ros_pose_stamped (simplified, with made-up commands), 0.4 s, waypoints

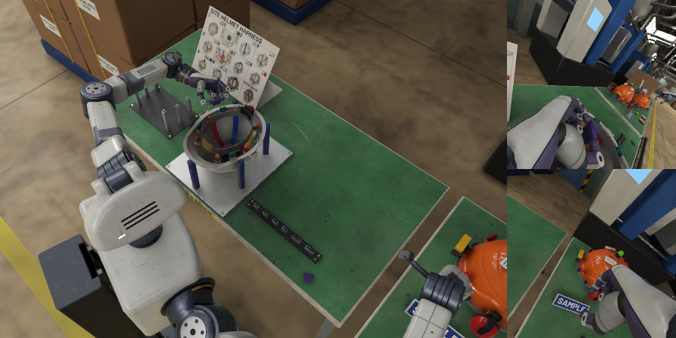R 599 -400 1093, -1 0 -100, 100 9 -1, 18, tips 15 24 124, 15 71 125, 6 44 74, -10 40 66, -21 39 59. L 466 474 1038, -16 -93 -34, -99 17 0, 18, tips 17 -24 106, 17 -69 108, 6 -45 65, -10 -42 57, -22 -41 52. Base. Camera 44 -451 2113, 29 48 -83, 85 -53 0
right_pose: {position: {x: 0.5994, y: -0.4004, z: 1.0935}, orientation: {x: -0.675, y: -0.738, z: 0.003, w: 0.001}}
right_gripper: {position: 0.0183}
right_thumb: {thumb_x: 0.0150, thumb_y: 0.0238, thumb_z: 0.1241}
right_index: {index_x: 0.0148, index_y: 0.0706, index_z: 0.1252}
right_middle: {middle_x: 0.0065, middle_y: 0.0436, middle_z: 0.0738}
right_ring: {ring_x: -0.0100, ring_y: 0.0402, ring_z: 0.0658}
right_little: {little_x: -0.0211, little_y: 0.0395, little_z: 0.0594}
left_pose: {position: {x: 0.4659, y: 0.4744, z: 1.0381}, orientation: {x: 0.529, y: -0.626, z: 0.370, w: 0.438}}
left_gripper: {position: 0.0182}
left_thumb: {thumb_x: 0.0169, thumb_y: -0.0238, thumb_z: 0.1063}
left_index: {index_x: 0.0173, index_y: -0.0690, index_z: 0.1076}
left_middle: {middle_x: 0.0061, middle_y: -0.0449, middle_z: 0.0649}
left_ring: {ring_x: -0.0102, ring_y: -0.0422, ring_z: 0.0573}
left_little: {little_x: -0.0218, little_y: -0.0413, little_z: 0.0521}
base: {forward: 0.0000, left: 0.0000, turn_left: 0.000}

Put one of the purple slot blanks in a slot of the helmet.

right_pose: {position: {x: 0.5992, y: -0.4005, z: 1.0930}, orientation: {x: -0.675, y: -0.738, z: 0.003, w: 0.001}}
right_gripper: {position: 0.0179}
right_thumb: {thumb_x: 0.0153, thumb_y: 0.0237, thumb_z: 0.1240}
right_index: {index_x: 0.0146, index_y: 0.0704, index_z: 0.1252}
right_middle: {middle_x: 0.0064, middle_y: 0.0433, middle_z: 0.0737}
right_ring: {ring_x: -0.0102, ring_y: 0.0402, ring_z: 0.0654}
right_little: {little_x: -0.0215, little_y: 0.0394, little_z: 0.0587}
left_pose: {position: {x: 0.4490, y: 0.5123, z: 1.0196}, orientation: {x: 0.562, y: -0.558, z: 0.434, w: 0.430}}
left_gripper: {position: 0.0032}
left_thumb: {thumb_x: 0.0167, thumb_y: -0.0246, thumb_z: 0.1057}
left_index: {index_x: 0.0180, index_y: -0.0642, index_z: 0.1063}
left_middle: {middle_x: 0.0061, middle_y: -0.0449, middle_z: 0.0648}
left_ring: {ring_x: -0.0103, ring_y: -0.0424, ring_z: 0.0570}
left_little: {little_x: -0.0214, little_y: -0.0413, little_z: 0.0520}
